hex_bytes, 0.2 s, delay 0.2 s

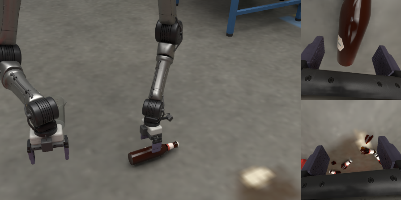R -293 800 868, 0 100 0, 97 0 24, 94. L 36 1023 1207, -2 100 -6, 46 -5 -89, 94. Base. Camera 1109, 2 55 83, 100 -4 0

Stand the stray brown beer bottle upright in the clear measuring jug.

80080080080080080000081080A88D800800800000800800800
